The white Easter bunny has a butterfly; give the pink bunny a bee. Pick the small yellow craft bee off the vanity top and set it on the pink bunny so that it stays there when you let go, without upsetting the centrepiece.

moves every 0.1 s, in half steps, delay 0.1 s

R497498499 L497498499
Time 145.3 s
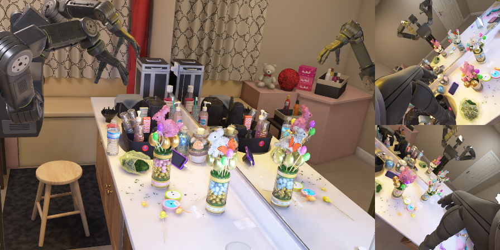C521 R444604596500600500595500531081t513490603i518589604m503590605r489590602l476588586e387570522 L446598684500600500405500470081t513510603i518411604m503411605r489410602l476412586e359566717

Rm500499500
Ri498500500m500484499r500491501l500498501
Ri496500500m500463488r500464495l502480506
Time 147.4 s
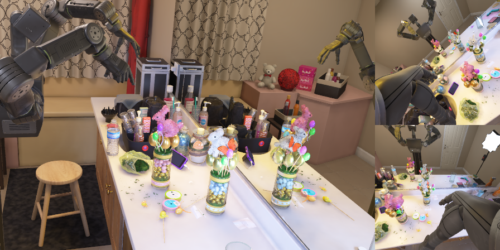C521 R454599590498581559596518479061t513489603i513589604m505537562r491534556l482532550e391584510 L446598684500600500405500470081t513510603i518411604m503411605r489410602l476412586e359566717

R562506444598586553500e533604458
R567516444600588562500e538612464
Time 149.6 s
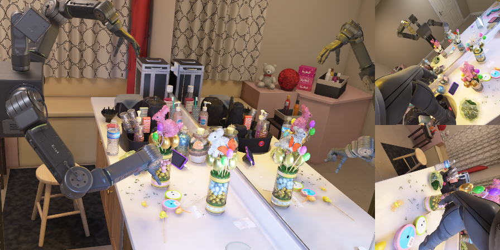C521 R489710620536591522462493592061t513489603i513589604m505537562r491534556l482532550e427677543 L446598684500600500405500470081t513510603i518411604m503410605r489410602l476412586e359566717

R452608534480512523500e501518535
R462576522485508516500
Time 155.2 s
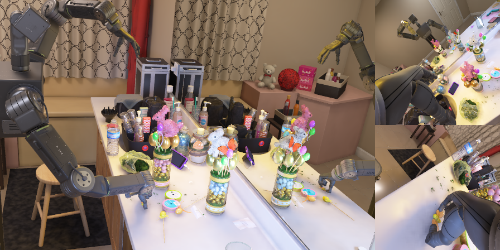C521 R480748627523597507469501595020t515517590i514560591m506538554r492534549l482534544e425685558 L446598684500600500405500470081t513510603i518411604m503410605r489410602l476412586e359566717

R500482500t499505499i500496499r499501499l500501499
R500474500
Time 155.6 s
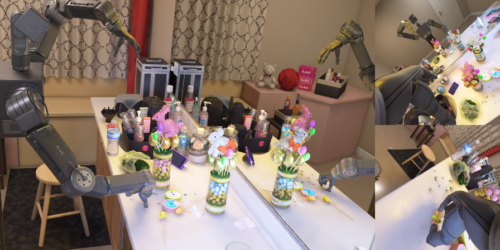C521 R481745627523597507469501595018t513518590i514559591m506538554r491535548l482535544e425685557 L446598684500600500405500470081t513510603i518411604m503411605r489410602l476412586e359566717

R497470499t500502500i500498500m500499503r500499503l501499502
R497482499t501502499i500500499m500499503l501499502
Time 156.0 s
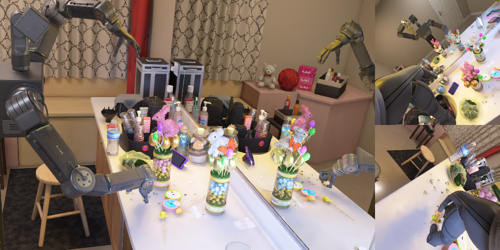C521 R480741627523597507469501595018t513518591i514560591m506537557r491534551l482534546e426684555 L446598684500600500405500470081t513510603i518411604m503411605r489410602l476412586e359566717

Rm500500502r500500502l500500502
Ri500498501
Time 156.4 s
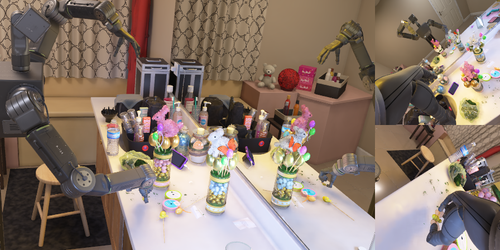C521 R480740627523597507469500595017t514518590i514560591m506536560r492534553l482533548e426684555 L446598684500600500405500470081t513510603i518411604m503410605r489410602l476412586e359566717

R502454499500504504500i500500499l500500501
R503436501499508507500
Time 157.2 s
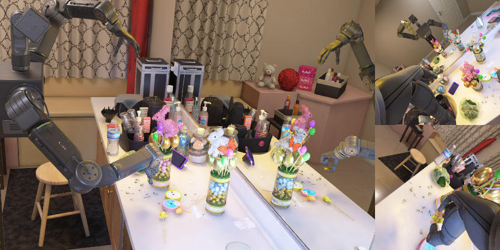C521 R485715628514599505479498598018t514518591i514560591m506536561r492534554l482533549e432676552 L446598684500600500405500470081t513510603i518411604m503410605r489410602l476412586e359566717

R540372510498516514500e564396501
R537372513499516516500i500498501e558400510
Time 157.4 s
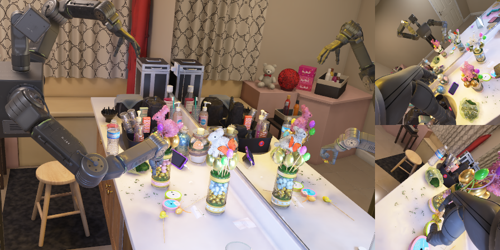C521 R488704628511599504484498599018t514518590i514560591m506536561r492534554l482533549e437669551 L446598684500600500405500470081t513510603i518411604m503411605r489410602l476412586e359566717

R536372516501516515500e551398516
R532372520500516513500e544396519
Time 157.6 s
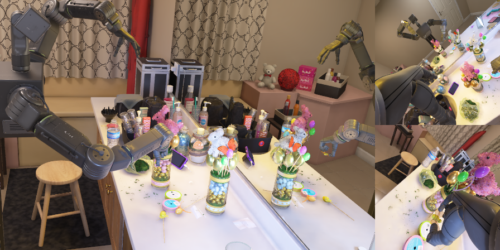C521 R491694630506600503489498599017t514518590i514560591m506536561r492534554l482533549e443660551 L446598684500600500405500470081t513510603i518411604m503410605r489410602l476412586e359566717

R527370525500516513500i500500499e541390525
R524370528500516513500e535388532
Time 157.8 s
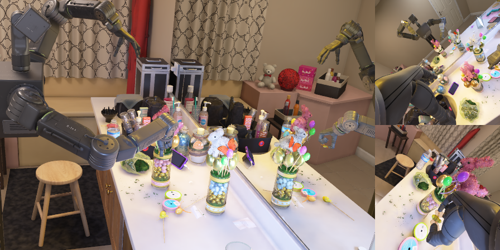C521 R494683631502600502493498600018t514518591i514560592m506536561r492534554l482533549e447652553 L446598684500600500405500470081t513510603i518411604m503410605r489410602l476412586e359566717

R521372536500516513500e528388540
R523376544500516513500i500498501e525386557
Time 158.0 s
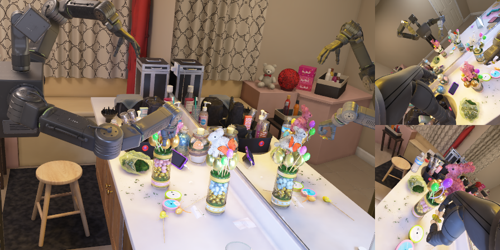C521 R496673634498600502498498600018t514518590i514560591m506536561r492534554l482533549e450643555 L446598684500600500405500470081t513510603i518411604m503411605r489410602l476412586e359566717

R523394562500516513500e517400578 Le504500498
R524418584500516513500i500498500e510426606
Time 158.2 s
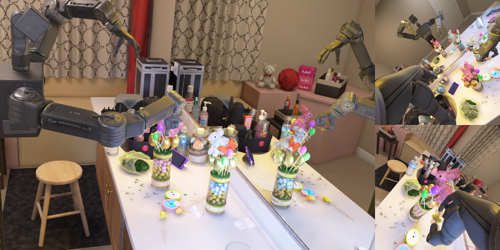C521 R498663638494600502502498600018t514518590i514560591m506536561r492534554l482533549e452633559 L446598684500600500405500470081t513510603i518411604m503411605r489410602l476412586e359566717

R519452602499516512500e504446626
R515480612499514512500i500500499e494466642
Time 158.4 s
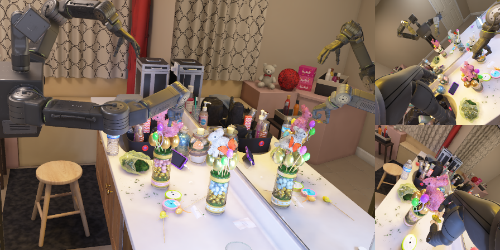C521 R500656645490599502507498600018t514518591i514560591m506536561r492534554l482533549e453626566 L446598684500600500405500470081t513510603i518411604m503410605r489410602l476412586e359566717

R507500609500514509500i500498500
R498512598500512509500
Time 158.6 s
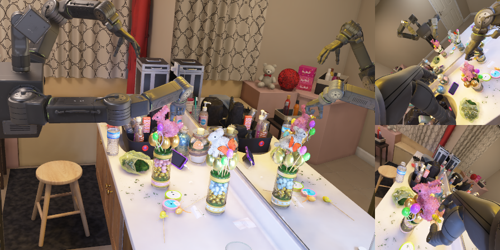C521 R501655654486599502511499599018t514518591i514560591m506536561r492534554l482533549e453622577 L446598684500600500405500470081t513510603i518411604m503410605r489410602l476412586e359566716

R490516582499510507500
R486518564501508506500
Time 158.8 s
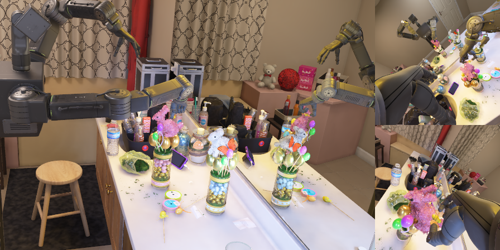C521 R501656663484599503515500599018t514518591i514560591m506536561r492534554l482533549e452621588 L446598684500600500405500470081t513510603i518411604m503410605r489410602l476412586e359565717

R486516546500506504500
R489516527
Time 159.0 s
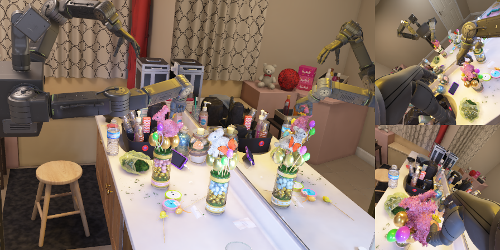C521 R500657668482598503517500599018t514518591i514560592m506536561r492534554l482533549e449621596 L446598684500600500405500470081t513510603i518411604m503410605r489410602l476412586e359565717

R491512513
R493506503500502500500
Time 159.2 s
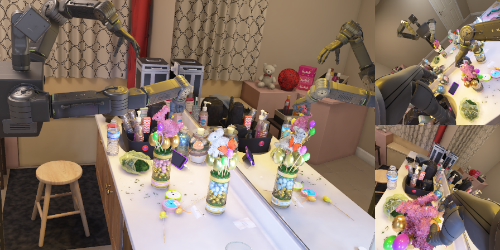C521 R500658671481598503518501598018t514518591i514560592m506536561r492534554l482533549e448622600 L446598684500600500405500470081t513510603i518411604m503410605r489410602l476412586e359565717

R495502498
Rr500500501
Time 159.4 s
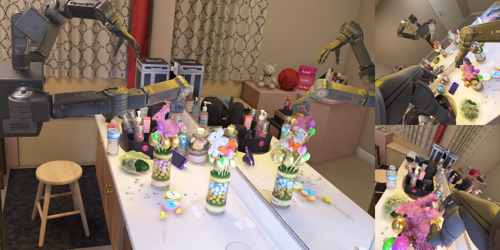C521 R500659671481598503518501598018t514518591i514560592m506536561r492534554l482533549e448622601 L446598684500600500405500470081t513510603i518411604m503410605r489410602l476412586e359565717

hold
hold
hold
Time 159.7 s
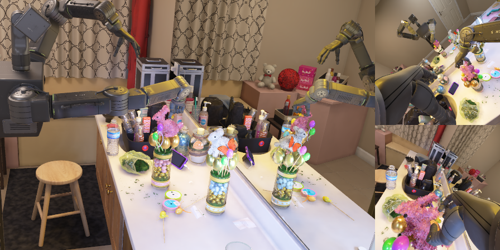C521 R500659671481598503519501598018t514518591i514560592m506536561r492534555l482533549e448622601 L446598684500600500405500470081t513510603i518411604m503410605r489410602l476412586e359565717

hold
R493498494
hold
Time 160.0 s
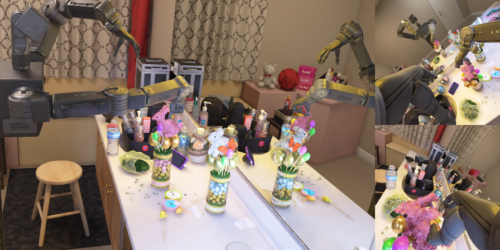C521 R500659671481598503519501598018t514518591i514560592m506536561r492534555l482533549e448622601 L446598684500600500405500470081t513510603i518411604m503410605r489410602l476412586e359565717

R493500494
hold
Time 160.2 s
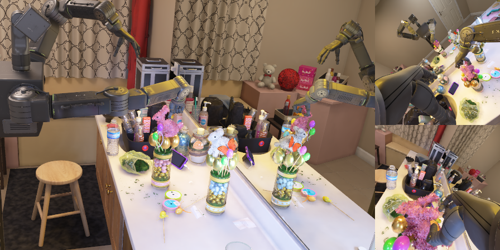C521 R499659671481598503518501598018t514518591i514560592m506536561r492534555l482533549e448622600 L446598684500600500405500470081t513510603i518411604m503410605r489410602l476412586e359565717

hold
R496498495
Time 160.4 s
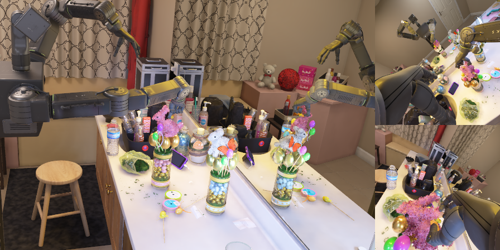C521 R499659671481598503518501598018t514518591i514560592m506536561r492534555l482533549e448623599 L446598684500600500405500470081t513510603i518411604m503410605r489410602l476412586e359565717

hold
R494500496
R493504494
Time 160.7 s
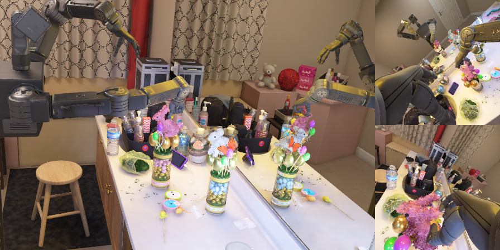C521 R499659671481598503518501598018t514518591i514560592m506536561r492534555l482533549e449623599 L446598684500600500405500470081t513510603i518411604m503410605r489410602l476412586e359565717

R490508493
R492508493
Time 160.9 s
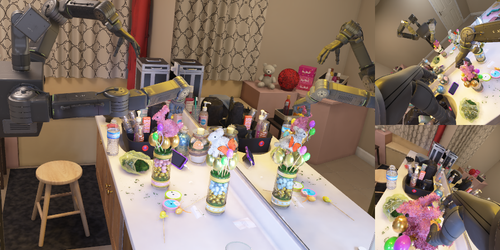C521 R499659671481598503519501598018t514518591i514560592m506536561r492534555l482533549e449623598 L446598684500600500405500470081t513510603i518411604m503411605r489410602l476412586e359565717

R493506494
R496504495
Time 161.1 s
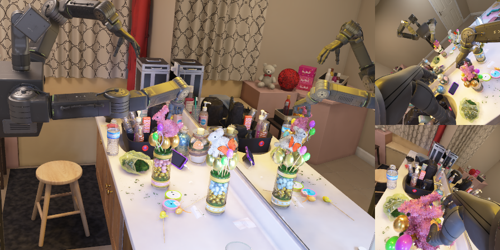C521 R498660670481598503518501598018t514518591i514560592m506536561r492534555l482533549e449623597 L446598684500600500405500470081t513510603i518411604m503411605r489410602l476412586e359565717

hold
R495502498
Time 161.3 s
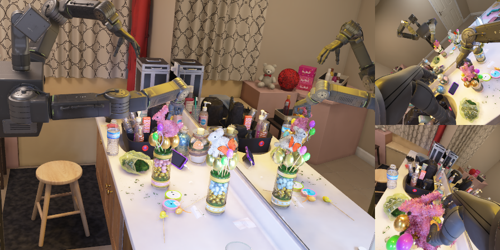C521 R498661670481598503519501598018t514518591i514560592m506536561r492534555l482533549e449623596 L446598684500600500405500470081t513510603i518411604m503410605r489410602l476412586e359565717

R494502496
R496504495
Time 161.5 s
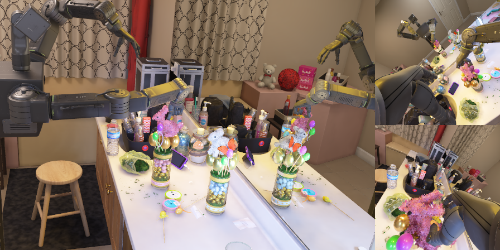C521 R498661670481598503519501598018t514518591i514560592m506536561r492534555l482533549e449624596 L446598684500600500405500470081t513510603i518411604m503410605r489410602l476412586e359565717

hold
R496502497
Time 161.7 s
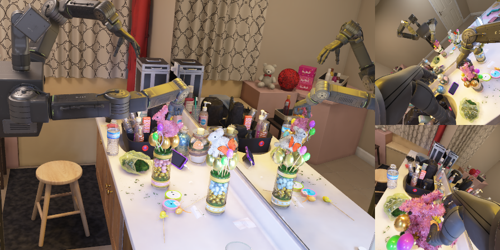C521 R498661670481598503519501598018t514518591i514560592m506536561r492534555l482533549e450624596 L446598684500600500405500470081t513510603i518411604m503410605r489410602l476412586e359565717

R496502497
hold
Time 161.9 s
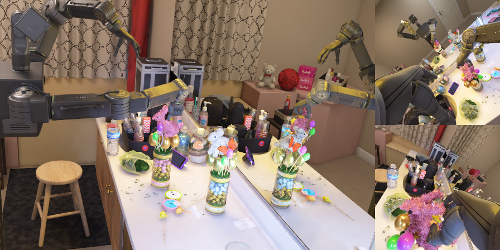C521 R498662670481598503519501598018t514518591i514560592m506536561r492534555l482533549e450624596 L446598684500600500405500470081t513510603i518411604m503410605r489410602l476412586e359565717

R496502497
hold
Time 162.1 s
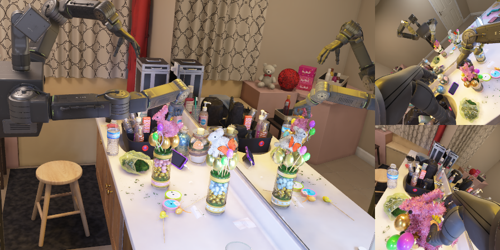C521 R498662670481598503518501598018t514518591i514560592m506536561r492534555l482533549e450624596 L446598684500600500405500470081t513510603i518411604m503411605r489410602l476412586e359565717

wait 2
Ri500499500
Rt500499500i500501500
Rt498495500i499506500m500500501l501500501
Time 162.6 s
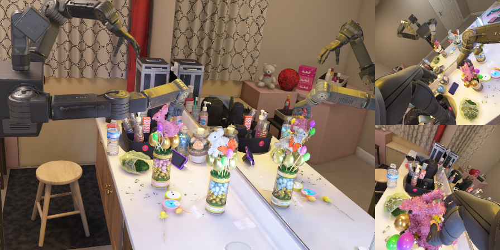C521 R498662670481598503519501598018t514518591i514560591m506536561r492534555l482533549e450624596 L446598684500600500405500470081t513510603i518411604m503410605r489410602l476412586e359565717

Rt498492501i499509500
Rt498493500i499508500r500499501
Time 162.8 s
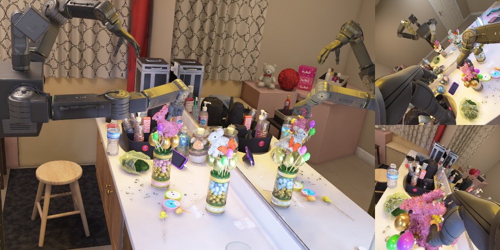C521 R498662670481598503518501598020t513516591i514562591m506536561r492534555l482533549e450624596 L446598684500600500405500470081t513510603i518411604m503411605r489410602l476412586e359565717

hold
Rt501499500
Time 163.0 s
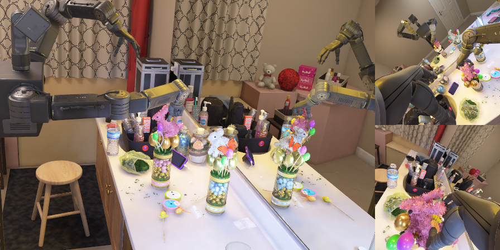C521 R498662670481598503518501598029t512511591i513568591m506536562r492534555l482533550e450624596 L446598684500600500405500470081t513510603i518411604m503410605r489410602l476412586e359565717

hold
Rt501500500
hold
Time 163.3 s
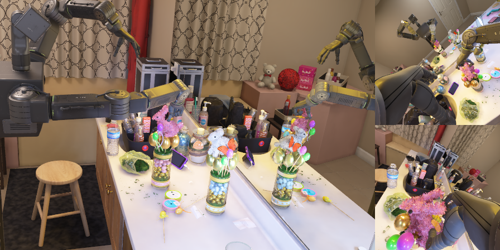C521 R498662670481598503518501598031t513510591i513569591m506536562r492533556l482533550e450624596 L446598684500600500405500470081t513510603i518411604m503411605r489410602l476412586e359565717

hold
R495492498
R496486495
R494480487
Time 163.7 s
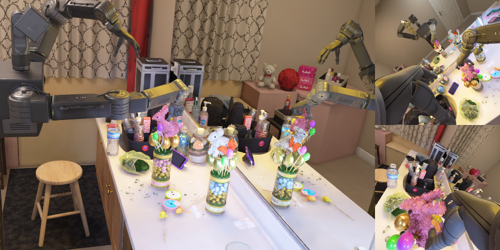C521 R498662670481598503519501598031t513510591i513569591m506536562r492533556l482533550e450624596 L446598684500600500405500470081t513510603i518411604m503410605r489410602l476412586e359565717

R492480479
R490484469
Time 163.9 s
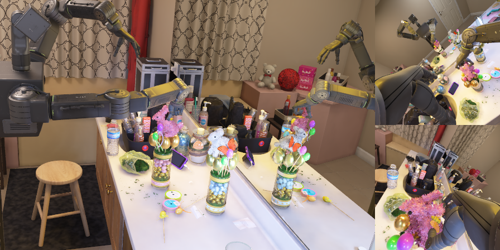C521 R498661670481598503518501598031t513510591i513569591m506536562r492533556l482533550e450623595 L446598684500600500405500470081t513510603i518411604m503410605r489410602l476412586e359565717

R490492465
R490498465
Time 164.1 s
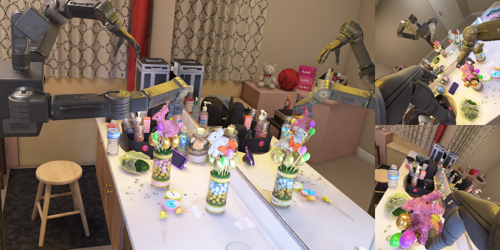C521 R498659668481598503519501598031t513510591i513569591m506536562r492533556l482533550e451623592 L446598684500600500405500470081t513510603i518411604m503410605r489410602l476412586e359565717

R491504471
R493506481
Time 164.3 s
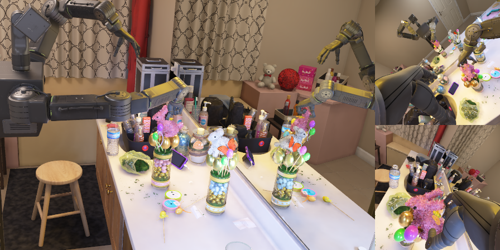C521 R497659665481598503519500598031t513510591i513569591m506536562r492533556l482533550e452623587 L446598684500600500405500470081t513510603i518411604m503410605r489410602l476412586e359565717

R495508489
hold
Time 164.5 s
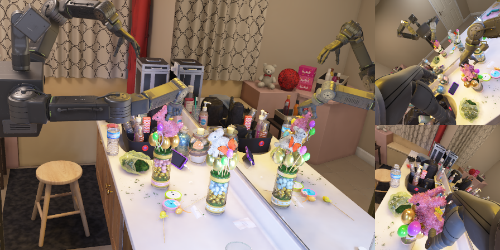C521 R497660663481598503518500598031t513510591i513569591m506536562r492533556l482533550e452623585 L446598684500600500405500470081t513510603i518411604m503410605r489410602l476412586e359565717

hold
hold
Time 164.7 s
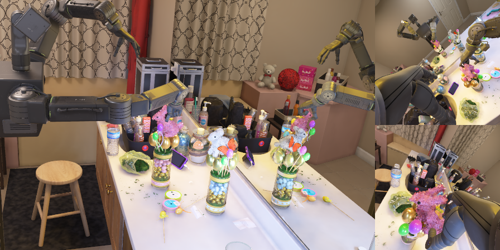C521 R497660663481598503519501598031t513510591i513569591m506536562r492533556l482533550e452624584 L446598684500600500405500470081t513510603i518411604m503410605r489410602l476412586e359565717

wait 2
R497498499
R498498501
hold
